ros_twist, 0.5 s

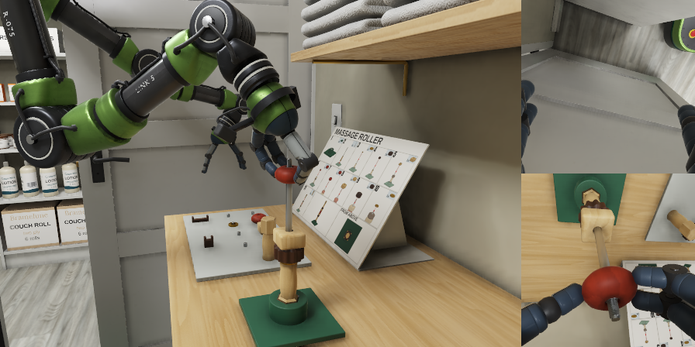R 441 -521 245, 38 13 -92, -3 99 13, 37, tips 0 -27 129, 12 27 131, -12 26 130. L 636 241 108, 0 0 -100, -100 0 0, 126, tips 0 75 145, 12 -74 147, -12 -74 147. Base. Camera 141 -995 378, 45 87 -22, 89 -46 -1

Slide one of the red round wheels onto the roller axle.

right_twist: {linear: {x: 0.000, y: 0.001, z: -0.122}, angular: {x: 0.00, y: 0.00, z: 0.00}}
right_gripper: {position: 0.022}
right_thumb: {thumb_x: 0.000, thumb_y: 0.000, thumb_z: 0.000}
right_index: {index_x: 0.000, index_y: 0.000, index_z: 0.000}
right_middle: {middle_x: 0.000, middle_y: 0.000, middle_z: 0.000}
left_twist: {linear: {x: 0.000, y: 0.000, z: 0.000}, angular: {x: 0.00, y: 0.00, z: 0.00}}
left_gripper: {position: 0.126}
left_thumb: {thumb_x: 0.000, thumb_y: 0.000, thumb_z: 0.000}
left_index: {index_x: 0.000, index_y: 0.000, index_z: 0.000}
left_middle: {middle_x: 0.000, middle_y: 0.000, middle_z: 0.000}
cmd_vel: {linear: {x: 0.000, y: 0.000}, angular: {z: 0.000}}
